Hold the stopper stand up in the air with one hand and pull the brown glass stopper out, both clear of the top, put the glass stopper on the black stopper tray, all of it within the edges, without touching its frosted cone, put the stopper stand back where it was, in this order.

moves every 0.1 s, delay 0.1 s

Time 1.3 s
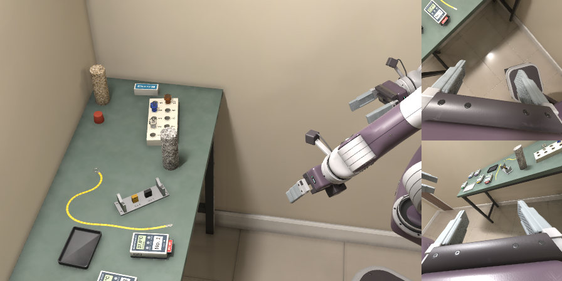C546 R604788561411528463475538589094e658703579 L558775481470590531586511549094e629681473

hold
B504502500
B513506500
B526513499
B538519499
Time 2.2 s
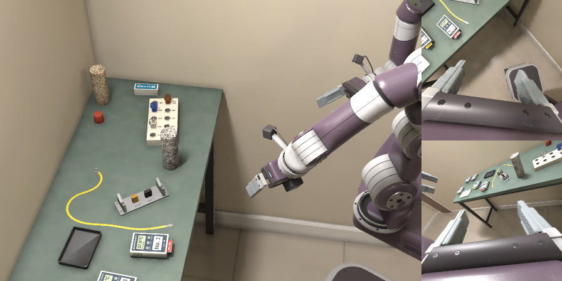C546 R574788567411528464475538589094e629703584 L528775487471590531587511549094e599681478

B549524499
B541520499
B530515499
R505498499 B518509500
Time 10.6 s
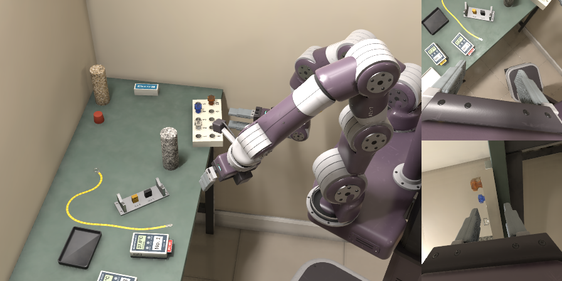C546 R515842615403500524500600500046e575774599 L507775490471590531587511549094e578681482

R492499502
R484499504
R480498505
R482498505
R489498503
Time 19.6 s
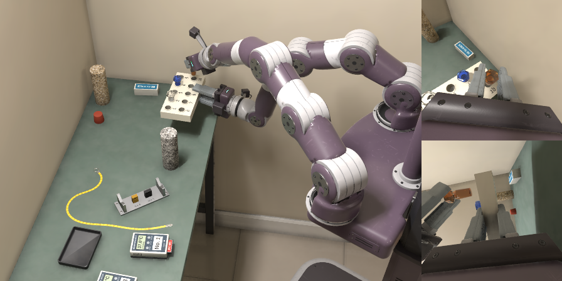C546 R487819623412500548500600500025e562756584 L484801635460564566585500552025e537729545

hold
L499485493500499501500
L495472486500498501500
L489473473500496500500
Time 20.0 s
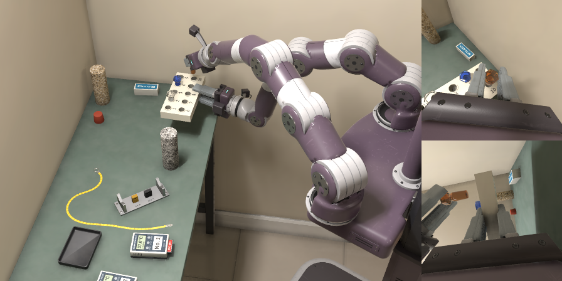C546 R487819623412500548500600500025e562756584 L483795633459564565585500553025e538725543

L482482462500494500500
L479491460499494500500
L480497462499494500500
L482500462500494500500
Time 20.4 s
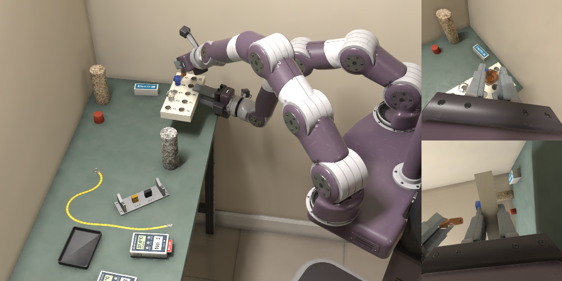C546 R487819623412500548500600500025e562756584 L476791620455564562581500558025e536717537

R503499499 L479500456500493500500
R506499497500498500500 L474500446499491501500
R508499497500496500500 L469500439499490501500
R509500497500496501500 L467499437500489500500
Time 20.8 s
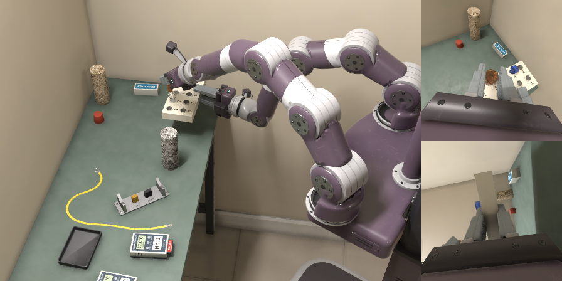C546 R489820622411501546501600500025e563755585 L464791597448564557574500568025e533713524

R509501498500497501500 L466500437500489500500
R508500498500496501500 L465502437499490500500
R508499498500496500500 L465504436499490500500
R509500498500496500500 L466506436499490500500
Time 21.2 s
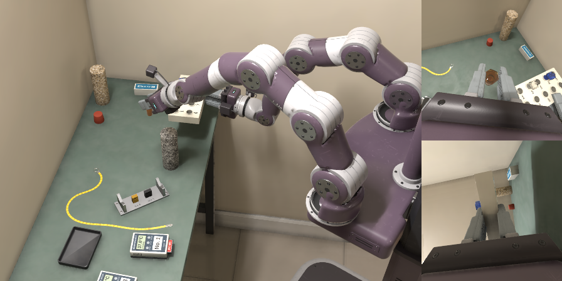C546 R492820621409500541500600500025e564756587 L451792574442564550565499576025e529710516

R509500497500497500500 L466508437500490500500
R509500498500497501500 L467510437500490500500
R508500498500496501500 L467512437499490501500
R509500498500496501500 L467514438499490501500
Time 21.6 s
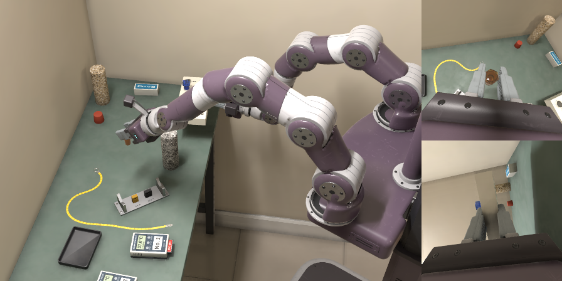C546 R496821620407500536500600500025e566755590 L435796545435564540552499585025e520711503

R509500498500496500500 L468517439499491500500
R509501498500497500500 L468518439500491500500
R509501498500497501500 L468520438500490501500
R509502498500496501500 L469521438500490501500
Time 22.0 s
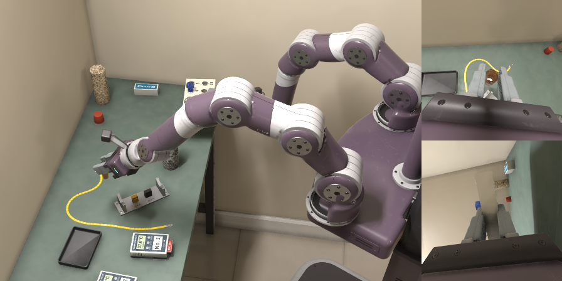C546 R499821619405500531500600500025e568755593 L422805519430565532541499591025e510719492

R509503498500496500500 L470522441499490501500
R509504498500496500500 L472523444499490501500
R510505498500497501500 L476526452500492500500
R510508498500498501500 L482528464500494500500
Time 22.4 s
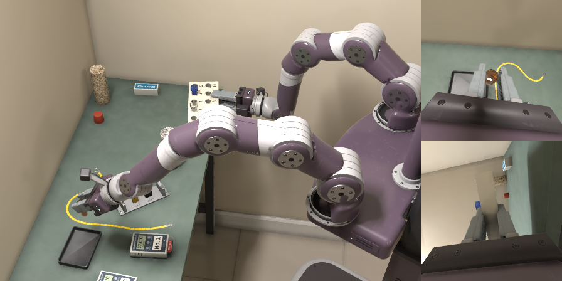C546 R502824618403500526500600500025e570757595 L410815497427565523529499596025e502730483

R510513499 L489532476
R510521499500499500500 L493535485499498501500
R509520499 L497528492
R505510500 L500513497500499501500
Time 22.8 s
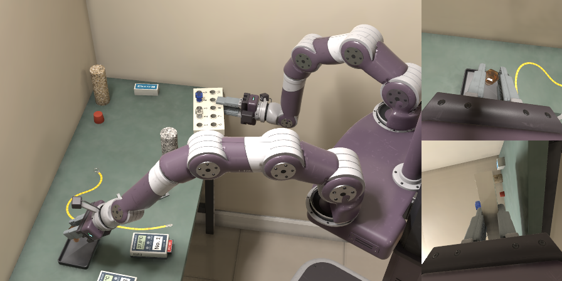C546 R506831617403500524500600500025e572764597 L406829490426565520526500597025e498743479

L501502499
hold
hold
hold
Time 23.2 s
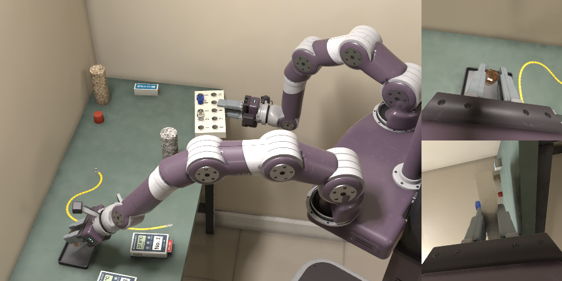C546 R506832617403501524501600500025e572764597 L406830489426564519525500597025e498744479

hold
L501498502
L501498502
hold
R501499501
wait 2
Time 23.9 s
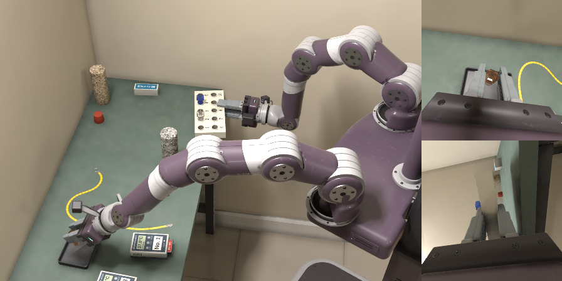C546 R506832618403501524501600500025e572765597 L405830490426564519525500597025e498744479

L502501500
L502503500
L501505500
L501505500
